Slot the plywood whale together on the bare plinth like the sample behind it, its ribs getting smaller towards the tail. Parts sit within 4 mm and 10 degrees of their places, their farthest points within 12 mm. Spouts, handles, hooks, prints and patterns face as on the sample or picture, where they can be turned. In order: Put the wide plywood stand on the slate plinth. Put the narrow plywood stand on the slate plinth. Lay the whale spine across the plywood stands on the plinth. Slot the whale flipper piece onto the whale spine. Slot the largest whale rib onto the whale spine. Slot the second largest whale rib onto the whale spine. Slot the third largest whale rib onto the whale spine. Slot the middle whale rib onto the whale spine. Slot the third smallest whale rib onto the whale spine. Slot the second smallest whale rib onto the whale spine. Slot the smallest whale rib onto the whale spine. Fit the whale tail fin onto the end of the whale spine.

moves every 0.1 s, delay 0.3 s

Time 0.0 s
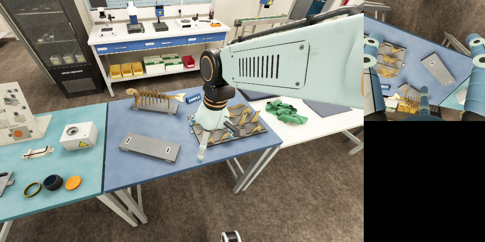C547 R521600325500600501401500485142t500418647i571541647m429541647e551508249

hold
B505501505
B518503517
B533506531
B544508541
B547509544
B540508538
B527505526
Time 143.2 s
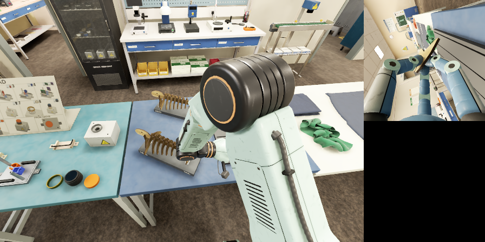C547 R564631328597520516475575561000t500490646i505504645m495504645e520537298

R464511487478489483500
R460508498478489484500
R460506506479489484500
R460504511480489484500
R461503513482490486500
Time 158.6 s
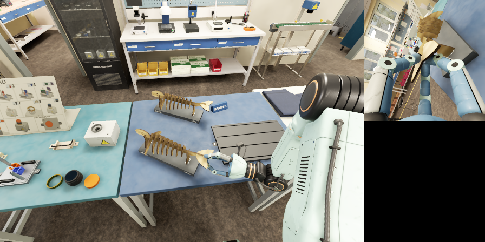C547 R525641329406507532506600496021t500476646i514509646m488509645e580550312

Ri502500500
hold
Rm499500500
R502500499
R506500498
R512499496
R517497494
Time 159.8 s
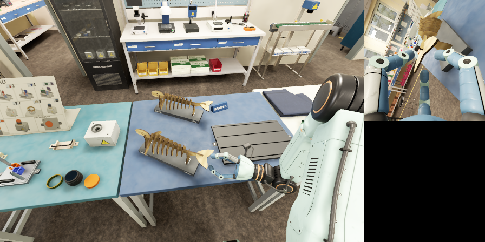C547 R534639326406507532507600496040t500472647i524514646m476514646e587547306

R503480499
R502486500500500501500
R502491500
R501496500
hold
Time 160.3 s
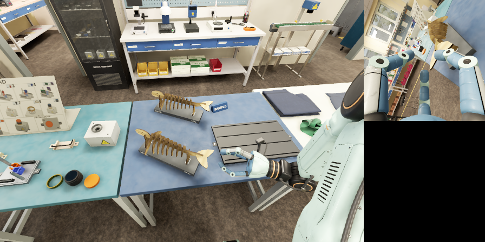C547 R539626324406508532507600496040t500472647i524514646m476514646e585536297

hold
hold
hold
hold
hold
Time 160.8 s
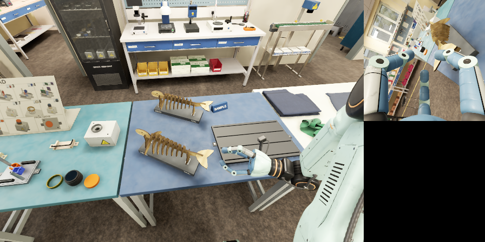C547 R539625324406507532506600496040t500472647i524514646m476514646e585535297

hold
hold
hold
hold
hold
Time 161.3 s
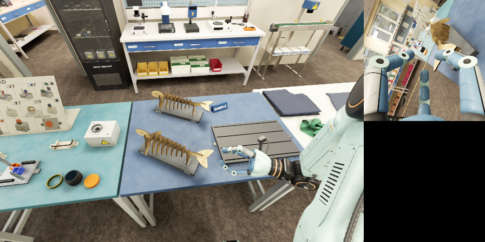C547 R539625324406507532506600496040t500472647i524514646m476514646e585535297

done
